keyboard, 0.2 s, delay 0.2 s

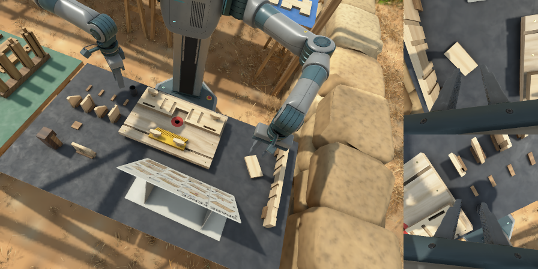R -264 769 658, 1 100 0, -51 0 86, 38. L 332 782 359, -1 100 1, -94 -1 34, 40. Base. Camera 1748, 11 87 48, 99 -13 0

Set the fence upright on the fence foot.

R> a21 r6 s3 q10 L> d37 f11 s22
